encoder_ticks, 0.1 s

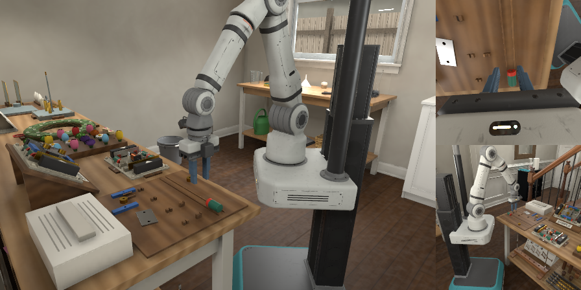R joints -42 16 128 -1 37 -92, 351 264 84, 0 -1 -100, -70 -71 0, 34. Torso joints 406. Base. Camera 257 1040 459, 5 -94 -33, -100 -6 0
1566,2224,3505,2041,2464,996,34,406,0,0,2048

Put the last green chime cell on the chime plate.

1492,2236,3520,2051,2439,1062,34,406,0,0,2048
